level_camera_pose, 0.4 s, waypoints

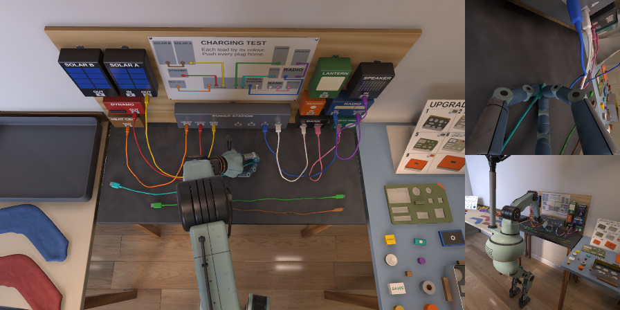R 86 1100 395, 75 59 31, 60 -40 -69, 8, tips 0 -14 145, 7 4 143, -11 9 146. Base. Camera 1877, 1 94 35, 100 -1 0
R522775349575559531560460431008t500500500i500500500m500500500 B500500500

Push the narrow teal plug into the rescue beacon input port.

R524768344577559525555460426000t500501499i502501501m502494498
